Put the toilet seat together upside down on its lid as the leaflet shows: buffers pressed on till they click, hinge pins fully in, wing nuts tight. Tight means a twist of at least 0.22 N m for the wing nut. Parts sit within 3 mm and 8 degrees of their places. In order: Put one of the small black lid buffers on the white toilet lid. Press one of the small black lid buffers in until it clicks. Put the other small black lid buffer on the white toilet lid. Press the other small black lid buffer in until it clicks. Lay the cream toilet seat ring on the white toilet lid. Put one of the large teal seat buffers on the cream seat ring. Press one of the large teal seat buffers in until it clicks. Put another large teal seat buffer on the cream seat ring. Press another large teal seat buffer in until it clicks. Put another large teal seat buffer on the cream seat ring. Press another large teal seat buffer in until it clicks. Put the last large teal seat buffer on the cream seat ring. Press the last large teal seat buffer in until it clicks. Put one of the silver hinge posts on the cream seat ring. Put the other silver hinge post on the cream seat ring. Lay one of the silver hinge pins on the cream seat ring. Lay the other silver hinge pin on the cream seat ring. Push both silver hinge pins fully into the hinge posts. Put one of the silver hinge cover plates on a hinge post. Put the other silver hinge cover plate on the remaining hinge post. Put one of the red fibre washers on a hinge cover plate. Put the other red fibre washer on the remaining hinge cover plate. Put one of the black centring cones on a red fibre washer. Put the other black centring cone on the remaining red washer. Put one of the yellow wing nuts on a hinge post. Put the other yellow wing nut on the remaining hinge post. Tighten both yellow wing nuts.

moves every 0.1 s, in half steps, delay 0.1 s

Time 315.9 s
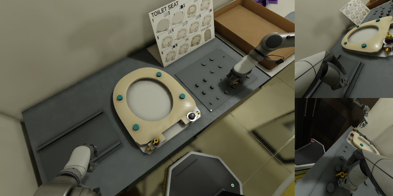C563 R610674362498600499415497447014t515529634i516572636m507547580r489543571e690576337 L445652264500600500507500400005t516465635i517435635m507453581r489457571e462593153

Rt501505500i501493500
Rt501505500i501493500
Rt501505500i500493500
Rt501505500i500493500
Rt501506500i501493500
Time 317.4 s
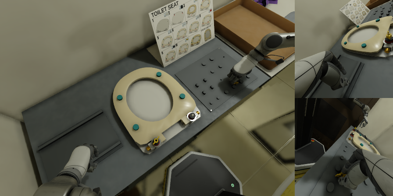C563 R610674362498600499415498447005t516532634i517560635m507547572r489544564e690576337 L445652264500600500507500400005t516465635i517435635m507453581r489457571e461593153

R499476494t502516495m500500497r500501497 L535494509
R481464485499506502500t502516495m500500497r500501498 L561490517500504500500
R454464464502518501500t502516496m500501498r500501499e505480503 L588488524500506500500t500501500
R431466445502526501500t502515496i503485495m500501498r500502499 L605488531502508501500
R413466433500530500500t502515496m500501499 L611488532500508500500
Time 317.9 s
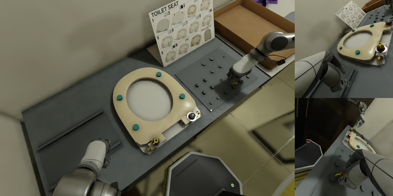C563 R604667357498600499411498455005t516533634i517561636m507548569r489545561e692572337 L460650269500600500503500400009t516468634i516431635m507453581r489457571e464598155

R403464426500534500500t501515495 L613488534501508498500
R399464421501534503500t502515495e489582470 L612492535501510498500
R401466422501534503500t502515496 L610500534500510500500
R399470424501536503500 L607506532500508500500
R399472424503538502500 L591510526501506498500
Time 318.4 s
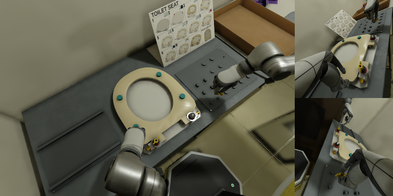C563 R577658337498600499401498485005t516534634i519561636m507549568r489547560e688588333 L491649278500600500495500400010t516468634i516431635m507453581r489457571e472615167

R399474424503538502500 L565512518501504498500
R403480426502534501500 L538508509
R410490433502530501500 L515502503500502500500
R426498445502526501500 L503500499
R448504459500518500500
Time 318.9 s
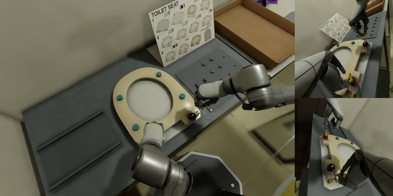C563 R551654318497600500401497516005t516534634i519561636m507549568r489547560e665622317 L503651282499600500492500400010t516468634i516431635m507453581r489457571e480624176

R471506475500510500500
hold
hold
R501498498502500501500
R501498498
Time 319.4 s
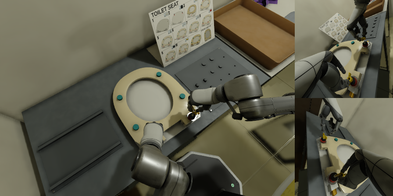C563 R546655314497600501403497523005t516534634i519561636m507549568r489547560e656629311 L503651282500600500492500400010t516468634i516431635m507453581r489457571e480624175

hold
hold
hold
R501504488501496498500
R499510480501492498500
R497512483500494500500
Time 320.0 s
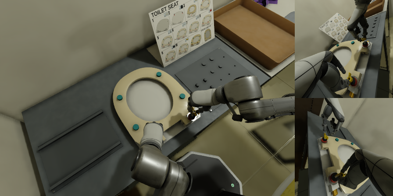C563 R546656312498600501402498520005t516534634i519561636m507549568r489547560e655629310 L503651282500600500492500400010t516468634i516431635m507453581r489457571e480624175

R498510492498496499500
R501508496
R501508498
Rt504515496
R504502498500504500500
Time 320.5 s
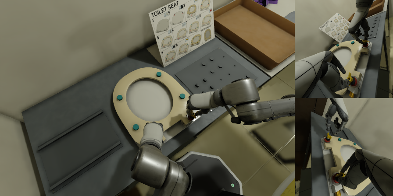C563 R545658311498600500402498519005t516533634i519561636m507549568r489547560e655630310 L503651282500600500492500400010t516468634i516431635m507453581r489457571e480624175

R503502499500516500500t504515495
R503502499500534500500t504515496
R504502498500558500500t504515496
R504502498503578499500t504515496
R504502498503588499500t504515496
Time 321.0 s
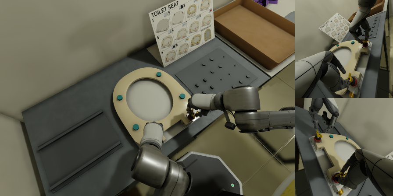C563 R545658312498600500413498550005t516534634i519561636m507549568r489547560e652635298 L503651282500600500492500400010t516468634i516431635m507453581r489457571e480624175

R505502496501586498500t505515496e431528402
R504502498501568498500t505515496e444514454
R503502499502546497500t505515496
R503502499501526498500t505515496
Rt505515496
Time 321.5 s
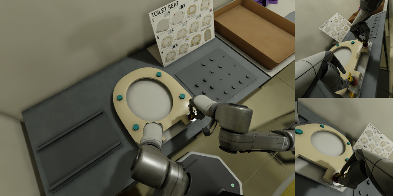C563 R546658312499600501458498591005t516534634i519561636m507549568r489547560e637642276 L503651282500600500492500400010t516468634i516431635m507453581r489457571e480624176

Rt505515496
Rt505515496
Rt504511497i501488496
Rt501504499i500496499
Rt500499500i500501500
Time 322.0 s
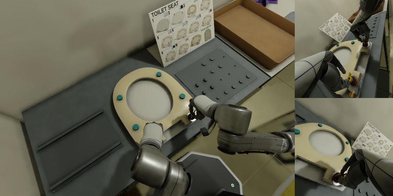C563 R546658312500600502459498591005t516533634i518562636m507549568r489547560e637642275 L503651282500600500492500400010t516468634i516431635m507453581r489457571e480624176

hold
Rt500499500
Rt500499500i500500499
Rt500497500i500502500
Rt499495500i499507499m500499503r500499503
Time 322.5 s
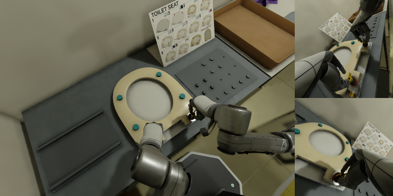C563 R546659312500600502459498591008t515531634i519563636m507549568r489547560e637642275 L503651282500600500492500400010t516468634i516431635m507453581r489457571e480624176

Rt499497500i498507499m500500505r500499505
Rt500501500i498504499m500497505r500499506
Ri499501500m500499506r500499506
Rt501503500m499501505r500499505
Ri500499500m499501504r500498504
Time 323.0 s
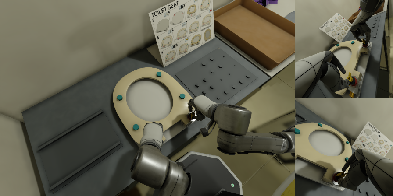C563 R546659312500600502459498591012t515530634i517570635m507547576r489545569e637642275 L503651282500600500492500400010t516468634i516431635m507453581r489457571e480624176

Rt500502500
Rm500500502
Rm500500502
Rm500500502
R503498499
R504498501
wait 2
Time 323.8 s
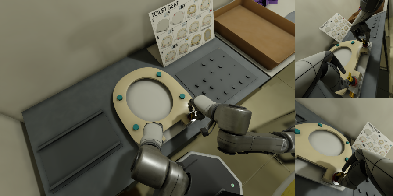C563 R546658312500600502459498591010t515532634i517570635m507547580r489543571e637642275 L503651282500600500492500400010t516468634i516431635m507453581r489457571e480624176

hold
R501492498498466499500e527492545 L502504501498498499500
R501484496497432498500e551482588 L501508503498496499500
R504480498498424499500e554476598 L502504504500494500500
R504478501497426501500e549470599 L504500501500494500500
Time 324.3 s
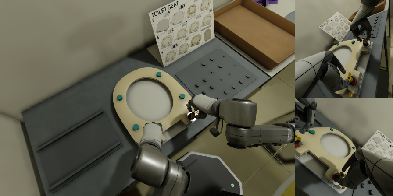C563 R546657311501600501432500574010t515532634i517570635m507547580r489543571e642640285 L503652282501600500494500400010t516468634i516431635m507453581r489457571e480625176

R503476499497428501500e543460604 L504498498500496500500
R501478498497428501500 L501498498500496500500
R501486498497428501500 L501498498500494500500
R502492501497428501500 L501500498502494501500
R502496501497428501500 L503500499502496501500
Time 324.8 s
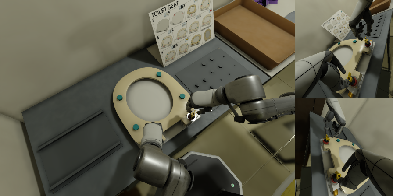C563 R546652311501600502400501507010t515532634i517570635m507547580r489543571e654626318 L503652282501600500500500400010t516468634i516431635m507453581r489457571e483626176

R503498499497428501500 L503498499500496500500
R503498499497428501500 L501498498500494500500
R500498500497428501500 L501498498500494500500
R500496500496428499500 L501500498499496502500
R501496498496428499500 L501500498499496502500
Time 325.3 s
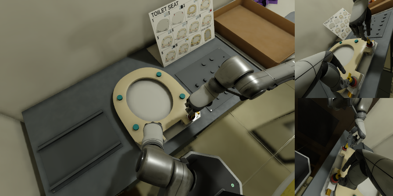C563 R546652311501600502418502442010t515532634i517570635m507547580r489543571e650605344 L503652282500600500505500400010t516468634i516431635m507453581r489457571e486628176

R501496498497428501500 L501498498500496500500
R501496498498430499500e438452548 L499498497500494500500
R501496498497428498500 L499498497500494500500
R501498498497426498500 L501498498500496500500
R498498499498422499500 L503498499500496500500
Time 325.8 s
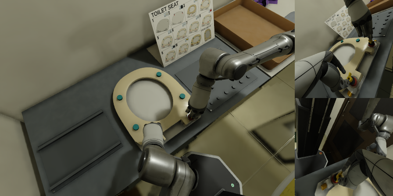C563 R546652311500600501473501404010t515532634i517570635m507547580r489543571e634592356 L503652282500600500509500400010t516468634i516431635m507453581r489457571e487629176

R499500497499420497500 L501502498500494500500
R501514498499436497500 L501516498
R501528498499462497500 L502530497500502500500
R501526498500502500500 L504528498500522500500
R501518498500540500500 L503518499502548501500
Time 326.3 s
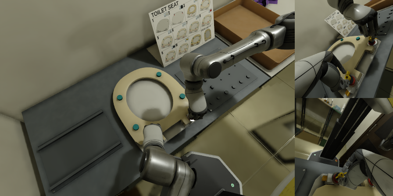C563 R546657311500600500515500401010t515532634i517570635m507547580r489543571e621591357 L503657282500600499505499400010t516468634i516431635m507453581r489457571e487628175

R503510499500572500500 L503508499502576501500
R503502499502592501500 L501500498501594498500
R503498499502600501500 L498498499499602497500t500499500e354384558
R503500499501602503500i499499500e600554445 L498496499499604497500t501495499i501504499m500500498r500500499
R503498499501602503500 L500496500499604497500t501491498i502509498m500500496r500500497e405402597
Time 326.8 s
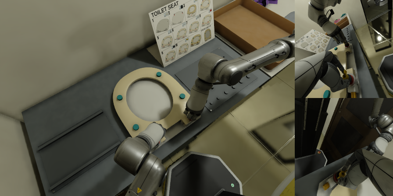C563 R546658311502600500438501422010t515532634i517570635m507547580r489543571e644600349 L504659282499600500427499431009t516467634i516431635m507453580r489456571e453603186

R502498497502602504500e578590401 L500496500499604497500t500491498r500500497
R502500497502602504500 L501494498499604497500t500492498m500500497r500500497
R502498497502602504500 L501494498497606498500t500495499i500503499m500500497r500500497e479470616
R501498498503602502500 L503494499497606498500t500497499i500502499m500500497r500500497
R501498498504604501500 L502494501498606499500t500499500i500501500m500500497r500499497
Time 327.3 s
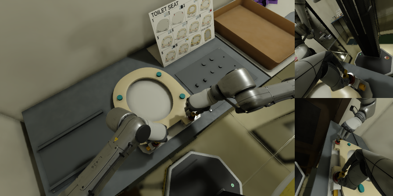C563 R546658311501600499400501506010t515532635i516569636m507547580r489543571e656626317 L503659282500600501403500523005t516465634i517434635m507453574r489456566e443591214

R501498498504604501500 L502494501498606499500i499500500
R501498498504602501500t500501499 L503496499497604501500t499500500m499500500r500499501
R503498499504598501500 L503496499499600502500i500499500m500500502r500500502
R504498498503590499500 L502496501499594502500t500501500m500500503r500501503
R502498497504568498500 L502496501498570503500m500500503e516476569
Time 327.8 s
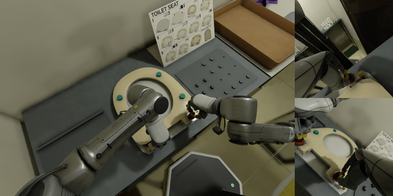C563 R546658311499600499445501583010t515532634i516569636m507547580r489543571e640642278 L503659282501600501462500592007t516465634i517431635m507453575r489456566e448588239

R501496498504540498500 L502494501498540503500t500501500r500500502e505466549
R503488499503494499500t500502500 L503486499499496502500m500500502r500500502
R503478499501452498500 L503476499500452500500i500502500
R501472498500418500500i500499500e556482609 L503472499500416500500t500498500i500503500r499500500
R500472500500394500500t500499501 L503472499500394500500t500502500i500499500m500500502r500500502
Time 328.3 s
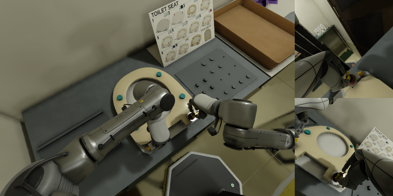C563 R546655311501600501430500572008t516533634i516569636m507547580r489543571e643640285 L503654282500600500445500584007t516466634i517432635m507453577r489456569e445583238

R502480501498384499500 L501482498500386500500
R503490499497382501500t500499500i500501500 L501492498501382498500m500500502
R501494498496382502500 L499498497501382498500r500500501
R501494498494382501500 L499500497501382498500e501520375
R503496499496382499500 L501500498504382498500
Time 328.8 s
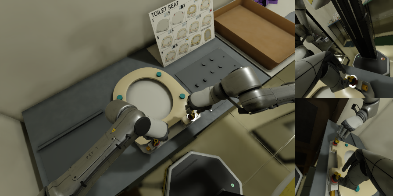C563 R546653311501600502402502480010t516532634i517569636m507547580r489543571e654625320 L503652282499600498400499500010t516468634i517431635m507453580r489456571e440584214

R503496502496384499500e444388629 L501498498504384498500e536552377
R503494502494384498500 L502498497503384499500
R501494498494382498500e396426574 L505498496504382501500e597614397
R500494500496384499500 L504498498503382502500
R501494498497384498500 L501498498503382502500
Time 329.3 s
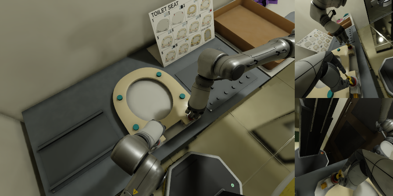C563 R546653311499600502485502401010t516532634i517570636m507547580r489543571e631595354 L503652282502600498466499406010t516468634i517431635m507453580r489456571e460609179

R501494498498388496500 L501498498502386504500
R500498500498396496500 L501502498501396506500
R500514500499422497500 L504516498499422504500
R501528498499450497500 L504528498499450504500
R501520498499476497500 L503520499499476504500
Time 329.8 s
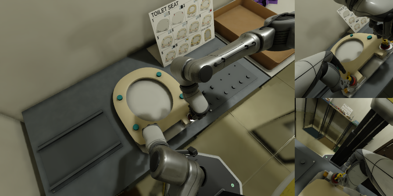C563 R546656311500600500562500421010t516532634i517570636m507547580r489543571e608591355 L503656282501600500545499411010t516468634i517431635m507453580r489456571e495633178

hold
hold
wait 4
L503500499
hold
L503498499
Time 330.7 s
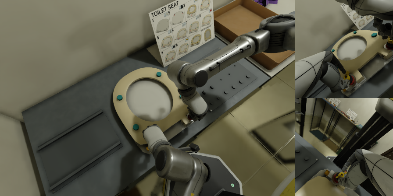C563 R546657311501600500564500423010t516532634i517570636m507547580r489543571e606591355 L503657283500600500548500412010t516468634i517431635m507453580r489456571e497634179

hold
hold
R503506499502526501500 L498506499500526500500
R504512498502558501500 L498510499500558500500
R504508498499586502500 L501506498501586498500
R501502498499606502500 L501502498501606498500
